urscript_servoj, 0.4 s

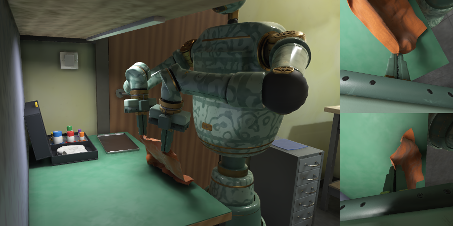R joints 56 33 -62 120 107 -121 29, 376 -90 147, 0 18 -98, -100 5 1, 2. L joints 74 40 -82 118 105 -98 145, 388 105 148, -1 -19 -98, -62 77 -14, 2. Torso joints 362. Base. Camera 764 761 404, -50 -85 -19, -86 50 3
servoj([0.9713, 0.5724, -1.0844, 2.0949, 1.8616, -2.1171, 0.5124]) # right
rq_move(250) # right
servoj([1.2960, 0.6940, -1.4377, 2.0657, 1.8376, -1.7111, 2.5337]) # left
rq_move(251) # left
set_torso([0.362])
set_base([0.000, 0.000, 0.0000])

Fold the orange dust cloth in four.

servoj([1.0006, 0.4186, -1.0623, 1.7107, 1.7642, -2.1546, 0.2911]) # right
rq_move(255) # right
servoj([1.3057, 0.5095, -1.4572, 1.6659, 1.8215, -1.7527, 2.3551]) # left
rq_move(255) # left
set_base([0.000, 0.000, 0.0001])
